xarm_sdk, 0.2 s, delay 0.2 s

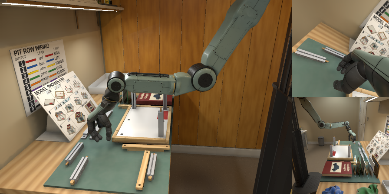R 680 167 93, -20 9 -98, 96 -19 -21, 33, tips 20 30 149, 30 82 150, 8 82 150, -13 48 80. Base. Camera 329 914 581, 19 -92 -36, -98 -19 -3
arm.set_servo_cartesian([679.6, 166.5, 93.2, -167.9, -2.5, 78.0])
arm.set_gripper_position(246)
arm.move_thumb(19.7, 29.6, 148.9)
arm.move_index(30.3, 82.1, 150.1)
arm.move_middle(8.4, 81.9, 150.2)
arm.move_ring(-13.3, 48.2, 79.5)
base.move(0.0, 0.0, 0.0)

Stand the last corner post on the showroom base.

arm.set_servo_cartesian([716.6, 250.1, 82.4, -175.4, -15.0, 89.1])
arm.move_thumb(19.6, 29.6, 148.9)
arm.move_index(30.4, 82.3, 150.1)
arm.move_middle(8.4, 82.3, 150.2)
arm.move_ring(-13.3, 48.9, 78.7)
